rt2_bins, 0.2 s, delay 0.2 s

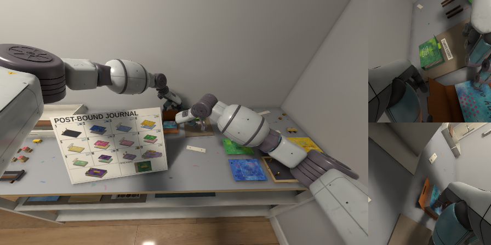R 764 45 39, 43 -9 -90, 8 100 -6, 85, tips 21 -13 152, 21 130 152, 9 54 93. L 880 146 37, -2 20 -98, -41 89 19, 33, tips 24 -21 138, 24 -95 139, 8 -54 93. Base. Head 5 43. Camera 220 6 570, 73 6 -68, 9 -100 0

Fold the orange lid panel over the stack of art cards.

0 128 128 128 128 128 128 71 128 128 128 128 128 128 128 128 128 120 129 130 125 138 142 184 128 128 128 128 128 128 128 128 128 128 128 128 128 128
